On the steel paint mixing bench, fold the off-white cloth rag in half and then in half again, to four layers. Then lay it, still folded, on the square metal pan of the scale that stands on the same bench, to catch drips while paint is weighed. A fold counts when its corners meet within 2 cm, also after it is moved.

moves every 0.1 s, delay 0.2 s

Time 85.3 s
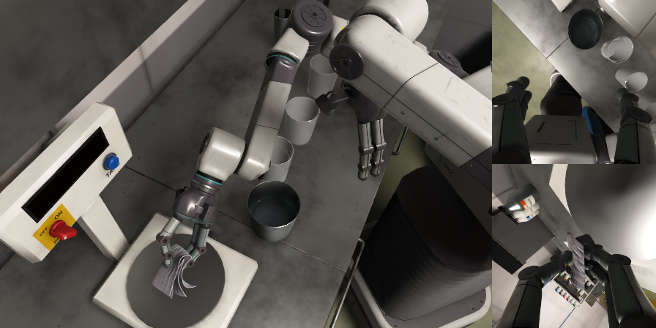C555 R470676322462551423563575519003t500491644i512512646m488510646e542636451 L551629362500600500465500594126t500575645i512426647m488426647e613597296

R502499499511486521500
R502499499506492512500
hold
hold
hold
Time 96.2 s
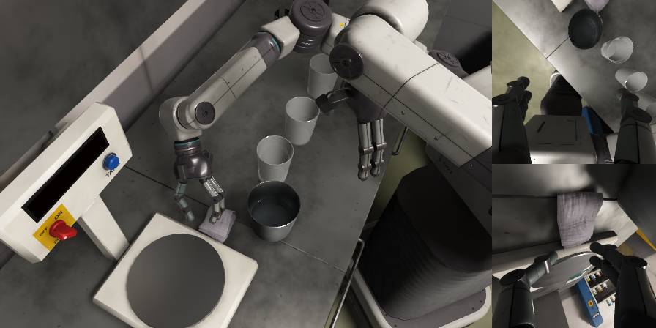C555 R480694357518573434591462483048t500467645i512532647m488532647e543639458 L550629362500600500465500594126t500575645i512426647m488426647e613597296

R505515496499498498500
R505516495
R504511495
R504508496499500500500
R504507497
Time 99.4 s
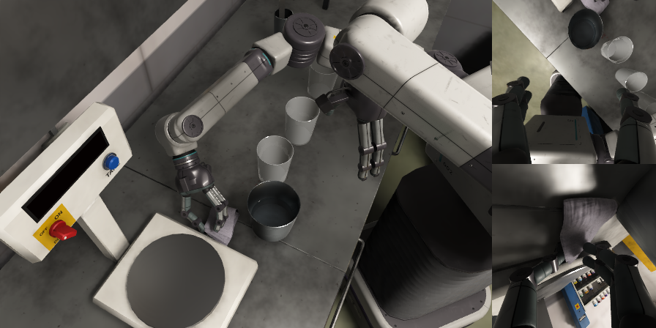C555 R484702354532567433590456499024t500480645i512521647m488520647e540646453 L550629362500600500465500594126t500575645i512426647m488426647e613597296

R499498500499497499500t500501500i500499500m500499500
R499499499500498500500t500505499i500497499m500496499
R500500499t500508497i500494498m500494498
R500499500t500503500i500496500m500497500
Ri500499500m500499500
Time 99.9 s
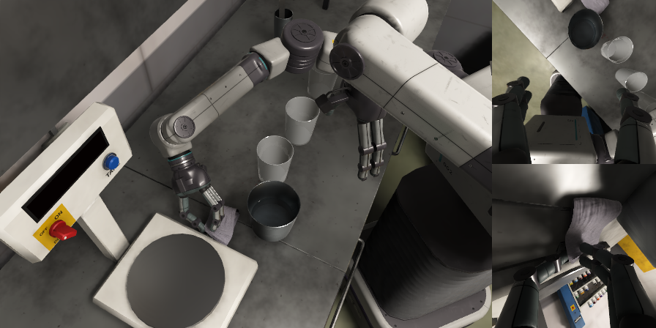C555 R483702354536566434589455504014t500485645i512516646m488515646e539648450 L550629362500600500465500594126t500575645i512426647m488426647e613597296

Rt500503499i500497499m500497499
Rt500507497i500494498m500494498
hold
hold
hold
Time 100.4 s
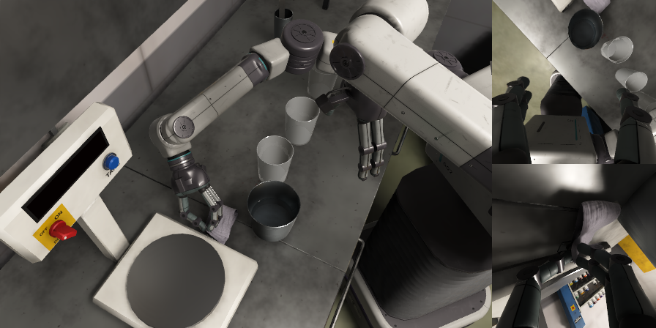C555 R482702354536566434589455504004t500490643i512512646m488509645e539648450 L550629362500600500465500594126t500575645i512426647m488426647e613597296

hold
Ri500495499
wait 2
R502495500500503500500
R502490501501506499500
R502486502502508499500
R503485501502508499500t500505499
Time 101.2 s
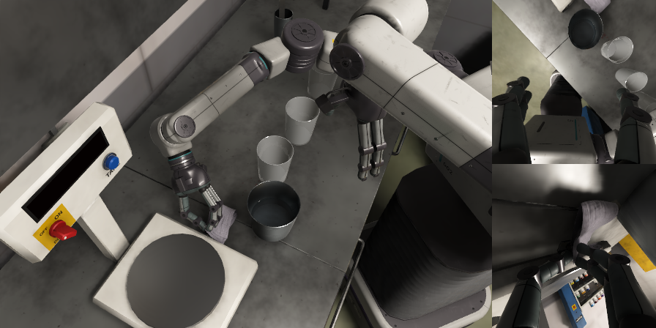C555 R482701354534566433589455501003t500490643i512511646m488508645e539648450 L550629362500600500465500594126t500575645i512426647m488426647e613597296

R503484501502508499500
R503485501501509499500m500497499
R503487501501508499500i500496498m500496499
R503489501501506499500t500505498
R502493500
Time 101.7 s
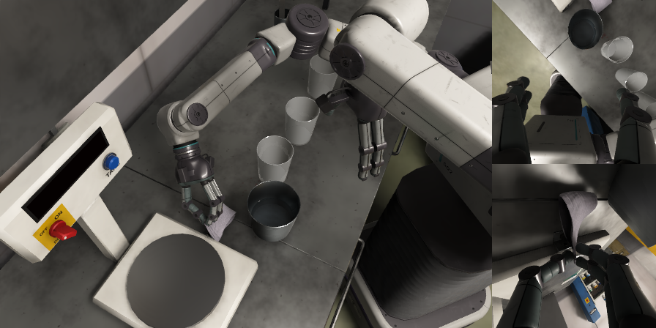C555 R483694355525568431587453485002t500491644i512510646m488509645e542642458 L551629362500600500465500594126t500575645i512426647m488426647e613597296

hold
Ri500495499
hold
hold
Rm500495498
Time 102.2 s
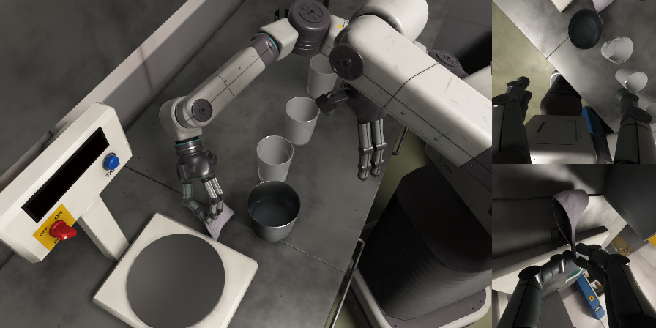C555 R483693355524568430586452483001t500491644i512510646m488509646e542641459 L550629362500600500465500594126t500575645i512426647m488426647e613597296

hold
R501495499500502500500
R500489498500506500500
R500481497499510501500
R500474495499513502500
R498472493498515501500
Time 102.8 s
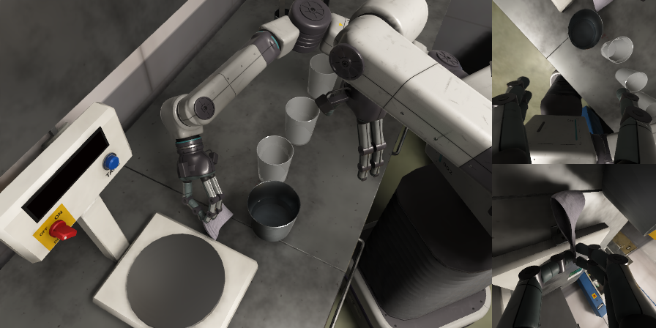C555 R482691355520568429585452478001t500491644i512510646m488509646e543640460 L550629362500600500465500594126t500575645i512426647m488426647e613597296

R495475489498516500500
R494483488498516498500
R494488488497516494500e500498497
R495493488495515492500e497507498
R494495488495514491500e495508495
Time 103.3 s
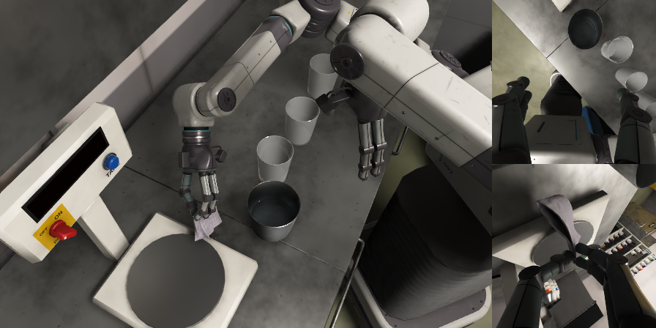C555 R479679350500565424576450458001t500491644i512510646m488508645e546632464 L551629362500600500465500594126t500575645i512426647m488426647e613597296

R494497487495514491500e496502491
R494496485495514491500e496500490
R494497485495514491500e495502491
R493498485495515491500e495501489
R493497485495515491500e496499488
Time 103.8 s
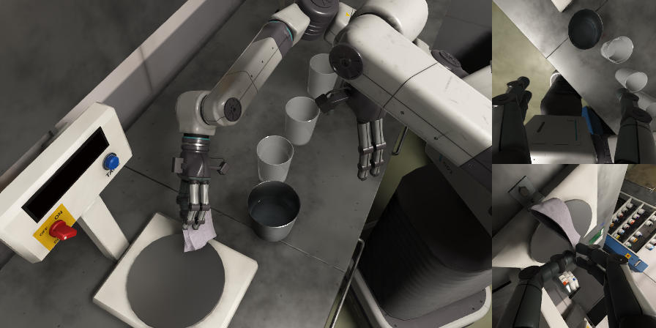C555 R475678344491559420553435446001t500491644i512510646m488508645e546632462 L550629362500600500465500594126t500575645i512426647m488426647e613597296

R493498485495515491500e496502488
R493497485494514491500
R494498485495514491500
R493497485495515491500e498494483
R493497484495515491500e497498483
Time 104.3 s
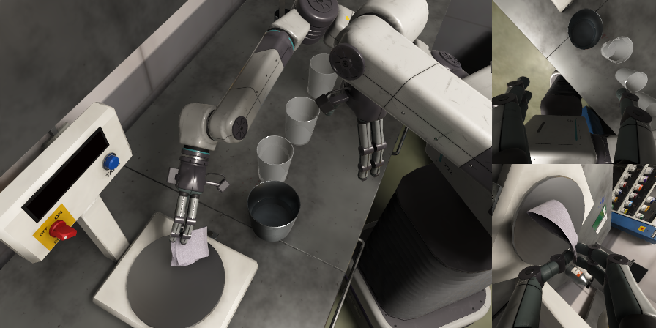C555 R470678335478554419524422442001t500491644i512510646m488508645e545631456 L550629362500600500465500594126t500575645i512426647m488426647e613597296

R493499485495515491500e494506486
R493498485495514491500e492515489 Le497502501
R494497485495514491500e490523491
R495497485495514491500e489530492
R496498488496512493500e489534493
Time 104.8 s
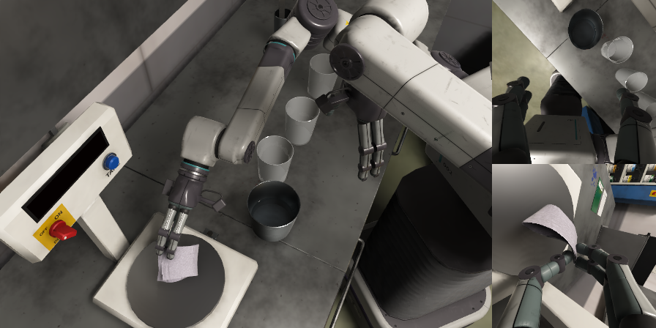C555 R466677328468552421499416445001t500491644i512510646m488508645e544631452 L550629362500600500465500594126t500575645i512426647m488426647e613597296

R496499491497509495500e491534494
R497498495498506497500e494525494
hold
hold
hold
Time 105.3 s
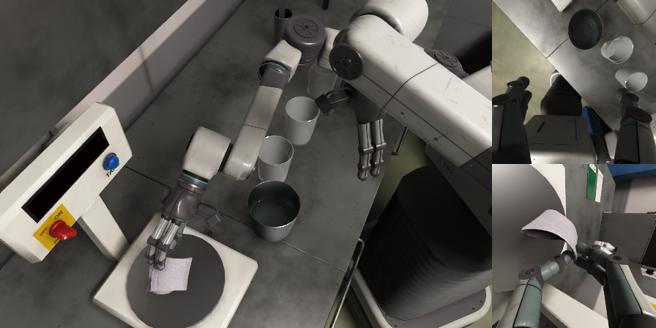C555 R463677324460552424481415451001t500491644i512510646m488508645e539645449 L550629362500600500465500594126t500575645i512426647m488426647e613597296

hold
hold
hold
R510501495498500500500e500498498
R518504491497500499500e500496498
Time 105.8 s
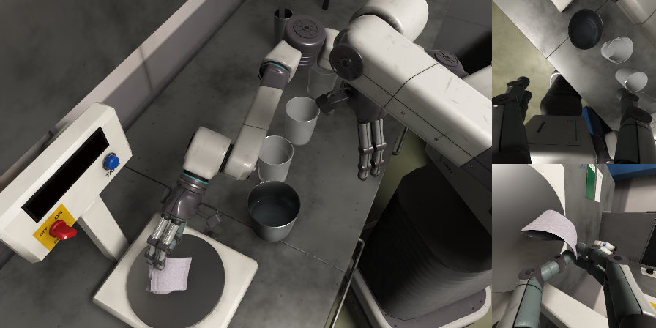C555 R463677324460552424481415451001t500491644i512510646m488508645e539645450 L550629362500600500465500594126t500575645i512426647m488426647e613597296

R523507488497500498500e500498498
R522507488497500498500e500499497
R515509494e500498497
R507510501e500499499
R499511507501499501500
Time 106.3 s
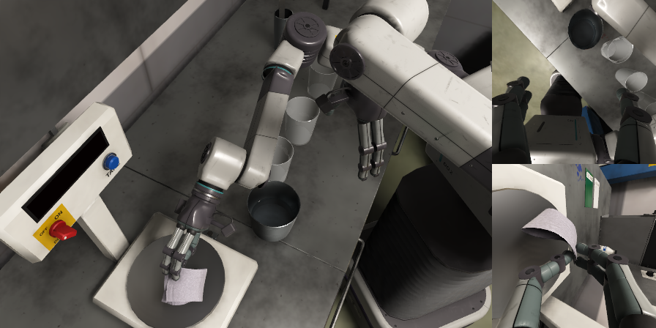C555 R471680319462549422479413455001t500491644i512510646m488508645e540644450 L550629362500600500465500594126t500575645i512426647m488426647e613597296

R495510510502499502500
R493508512504500501500
R494508512505501500500
R495507511506500500500
R494509512507500500500
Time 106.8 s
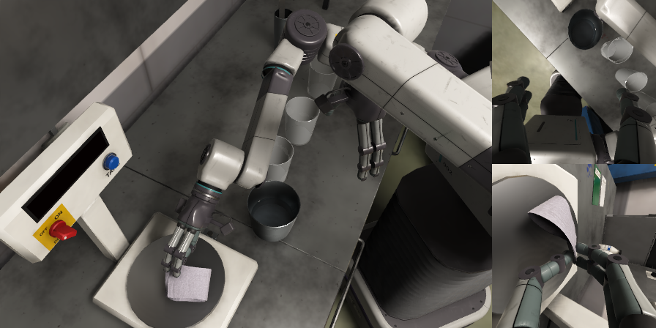C555 R469686324461552424480415452001t500491644i512510646m488508645e540642452 L550629362500600500465500594126t500575645i512426647m488426647e613597296

R495507512507500499500
R496507511507501499500
R496506510507501499500
R497505509506501499500
R499502506504500499500
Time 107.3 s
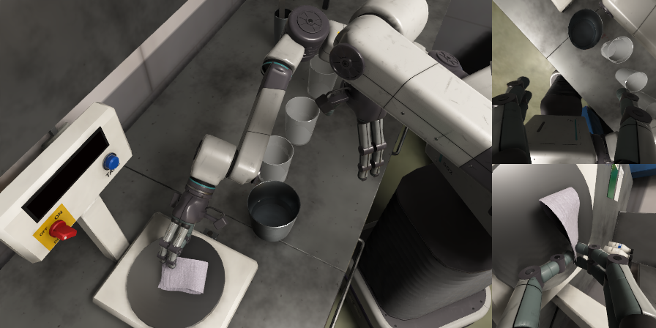C555 R466691330461560430479421443001t500491644i512510646m488508645e541640451 L550629362500600500465500594126t500575645i512426647m488426647e613597296

hold
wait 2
Rt500504498i500497498m500497499
Rt500497500i500503500m500503501
Rt500490501i500509500m500510501
Rt500488501i500511501m500513501
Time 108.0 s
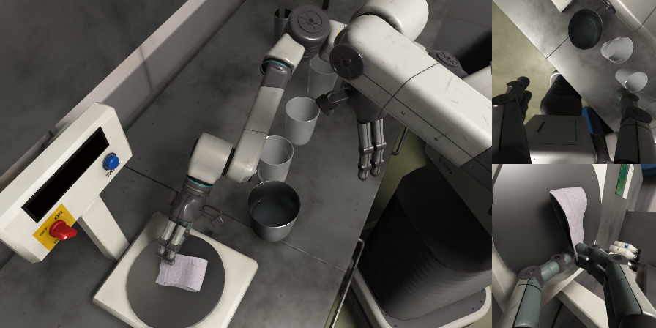C555 R464692332462564433478424439002t500490644i512510646m488508645e541640451 L550629362500600500465500594126t500575645i512426647m488426647e613597296

Rt500490501
hold
Rt500496501
Rt500496501
Rt500495501
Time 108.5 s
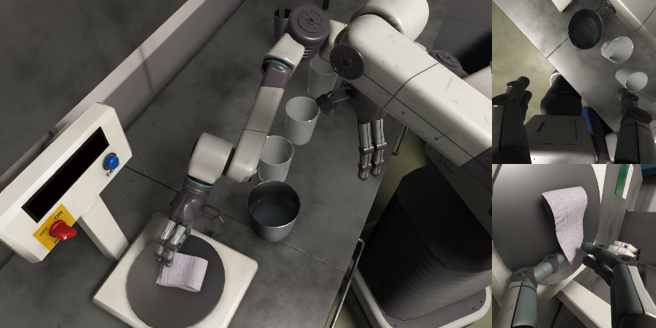C555 R465692332462564433478424439023t500481645i512521647m488521646e541639451 L551629362500600500465500594126t500575645i512426647m488426647e613597296

hold
Rt500494502
hold
R502500502t500494502
R502500507t500494502
R502500511
R502500512t500493502
R502501511
R501501511
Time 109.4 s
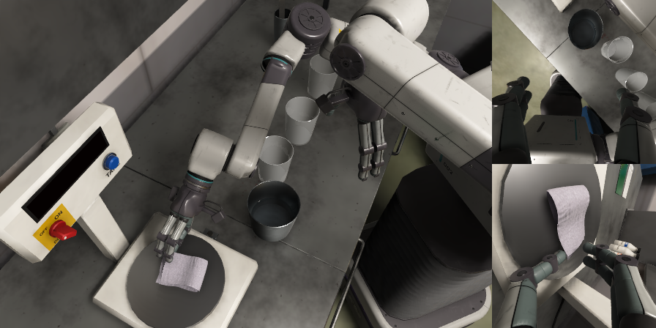C555 R465692335462564433478423439025t500479645i512521647m488521646e541639453 L551629362500600500465500594126t500575645i512426647m488426647e613597296

R502501509
R502501505t500493501
hold
hold
Rt500492502
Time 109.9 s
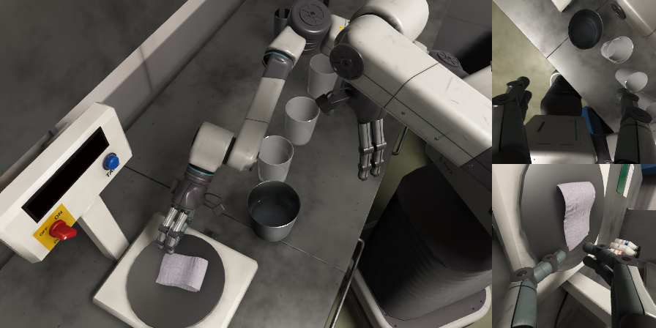C555 R465692339462564433478423439025t500479645i512521647m488521646e542639457 L551629362500600500465500594126t500575645i512426647m488426647e613597296

R502496502
R502487505
R503476509501501499500t500487501i500506500m500506500
R505467511503501496500t500488499i500512500m500511500e504492504
R509461514505500493500t500489499i500516500m500516500e503491501
R511459515507500491500t500489499i500517500m500517500
R511460515507500492500
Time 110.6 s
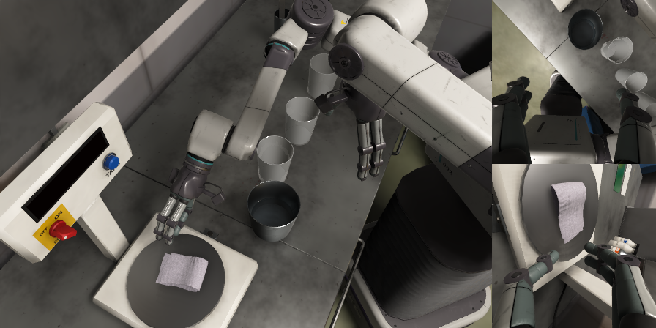C555 R465684342463566435476425438042t500466647i512526647m488526647e544636459 L550629362500600500465500594126t500575645i512426647m488426647e613597296

R510470511506500493500t500496500
R506480507504500495500
R503489504i500502500
Ri500501500
hold
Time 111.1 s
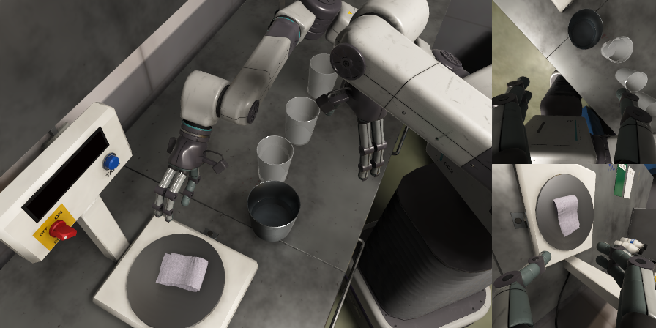C555 R469668349472576442467435431069t500456646i512542647m488542647e546630459 L551629362500600500465500594126t500575645i512426647m488426647e613596296

hold
hold
hold
hold
hold
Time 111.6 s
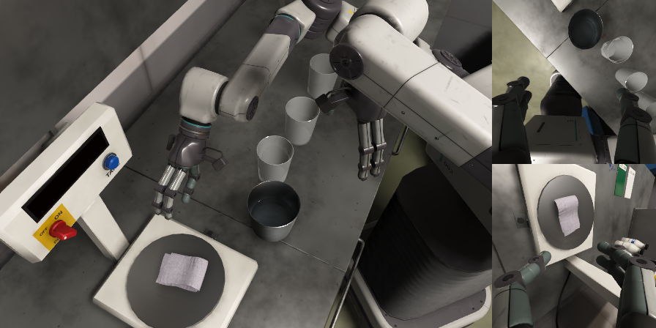C555 R470667350472577442467436431069t500456646i512543647m488542647e546629459 L550629362500600500465500594126t500575645i512426647m488426647e613596296

hold
hold
hold
hold
hold
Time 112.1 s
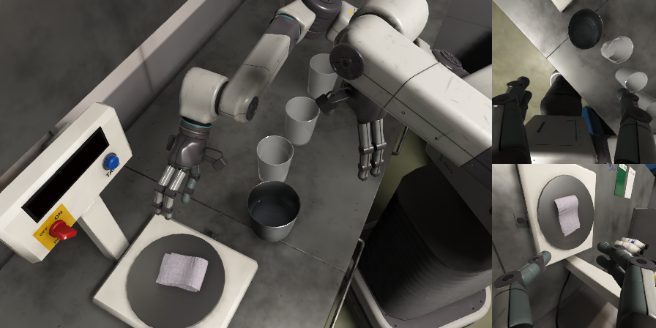C555 R470667350472577442467436431069t500456646i512543647m488542647e546629459 L550629362500600500465500594126t500575645i512426647m488426647e613596296

done
